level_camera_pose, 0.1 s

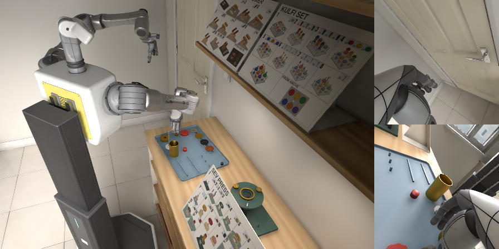R -56 1010 1331, -1 100 -1, -29 -1 -96, 36, tips 14 24 135, 26 77 135, 7 77 135, -11 44 71. L -207 595 1515, 0 100 0, -16 0 -99, 104, tips 9 10 133, 25 -112 135, 6 -113 135, -11 -113 131. Base. Camera 1083, 0 59 81, 100 -1 0
R486753583499600499471499404036t500500500i500500500m500500500r500500500 L448649629500600500484500401104t500500500i500500500m500500500r500500500 B500500500

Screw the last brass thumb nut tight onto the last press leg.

R483757588500600500479500402036r500500499
